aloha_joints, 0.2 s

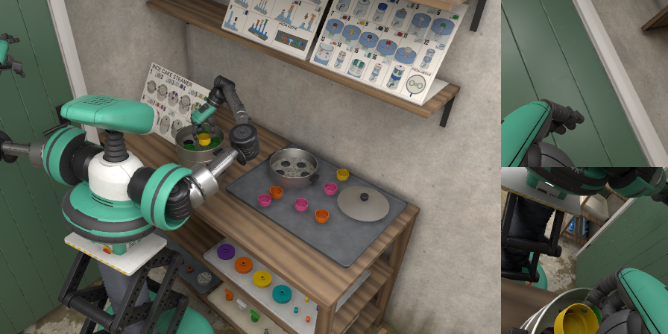R joints 111 20 -93 68 137 -100 -93, 475 -24 1031, -1 -1 -100, -84 54 0, 27, tips 16 17 124, 16 73 125, 7 45 63, -10 43 56, -22 42 51. L joints 127 108 -17 125 82 -107 36, 149 472 1382, 72 30 -62, -44 -49 -75, 96, tips 15 12 123, 21 -106 124, 4 -106 125, -13 -107 122, -28 -104 102. Torso joints 217. Base. Camera -699 -896 2052, 68 38 -63, 49 -87 0
[2.218, 1.887, -0.295, 2.174, 1.425, -1.874, 0.632, 1.00, 0.015, 0.012, 0.123, 0.021, -0.106, 0.124, 0.004, -0.106, 0.125, -0.013, -0.107, 0.122, -0.028, -0.104, 0.102, 1.937, 0.341, -1.621, 1.183, 2.395, -1.746, -1.631, 0.28, 0.016, 0.017, 0.124, 0.016, 0.073, 0.125, 0.007, 0.045, 0.063, -0.010, 0.043, 0.056, -0.022, 0.042, 0.051, 0.217, 0.000, 0.000, 0.000]

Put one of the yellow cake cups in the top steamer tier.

[2.217, 1.886, -0.294, 2.174, 1.425, -1.874, 0.632, 1.00, 0.015, 0.012, 0.123, 0.021, -0.106, 0.124, 0.004, -0.106, 0.125, -0.013, -0.107, 0.122, -0.028, -0.104, 0.102, 1.925, 0.322, -1.621, 1.146, 2.383, -1.753, -1.649, 0.12, 0.017, 0.031, 0.122, 0.016, 0.060, 0.123, 0.007, 0.045, 0.063, -0.010, 0.043, 0.056, -0.022, 0.042, 0.051, 0.217, 0.000, 0.000, 0.000]
